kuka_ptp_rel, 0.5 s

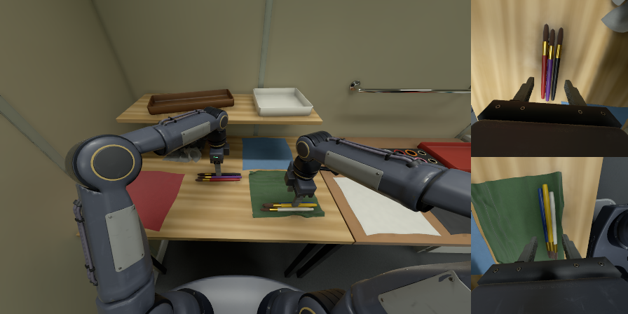R joints -8 6 6 108 -21 72 -68, 372 -202 78, 0 0 -100, -100 0 0, 50. L joints -18 38 10 73 -25 80 -57, 518 67 75, 0 0 -100, 100 0 0, 62. Torso joints 309. Base. Head 0 42. Camera 56 0 549, 74 0 -67, 0 -100 0

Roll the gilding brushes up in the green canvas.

R: PTP_REL {A1 -0.33, A2 -0.43, A3 0.32, A4 0.71, A5 0.07, A6 -0.06, A7 0.68}
L: PTP_REL {A1 0.72, A2 -0.47, A3 -0.13, A4 0.35, A5 0.01, A6 -0.15, A7 -0.79}
